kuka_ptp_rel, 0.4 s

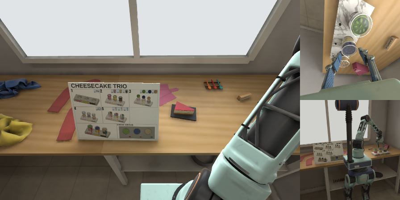R joints 39 39 -26 96 37 28 -31, 375 -533 980, 24 -33 -91, 82 57 1, 67. Torso joints 399. Base. Camera -1 135 1534, 67 0 -74, 0 -100 0

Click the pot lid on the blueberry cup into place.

PTP_REL {A1 -0.35, A2 -0.25, A3 -0.65, A4 -0.84, A5 -0.64, A6 1.16, A7 0.79}
